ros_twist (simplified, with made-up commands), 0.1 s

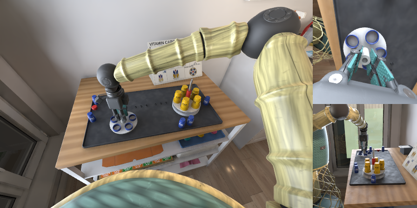R 455 302 892, 0 1 -100, 97 23 0, 22. Camera 127 23 1373, 67 20 -71, 29 -96 0

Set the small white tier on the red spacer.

twist: {linear: {x: 0.119, y: -0.151, z: 0.139}, angular: {x: 0.00, y: 0.00, z: 0.05}}
gripper: {position: 0.013}
